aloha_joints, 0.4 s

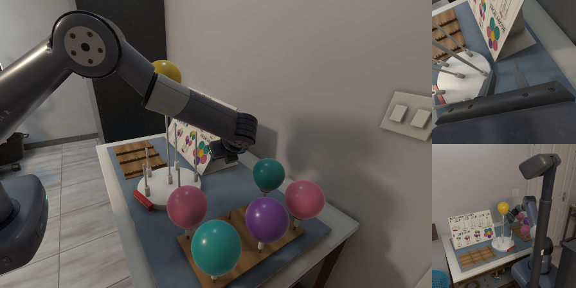R joints 19 63 52 46 73 -117, 676 -51 989, 20 66 -72, 98 -20 9, 39. Torso joints 578. Base. Camera 321 -548 1340, 50 74 -45, 84 -54 5
[0.336, 1.107, 0.908, 0.803, 1.280, -2.049, 0.35, 0.578, 0.000, 0.000, 0.000]

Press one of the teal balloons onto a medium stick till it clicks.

[0.399, 0.938, 1.069, 0.762, 1.005, -1.924, 0.84, 0.578, 0.000, 0.000, 0.000]
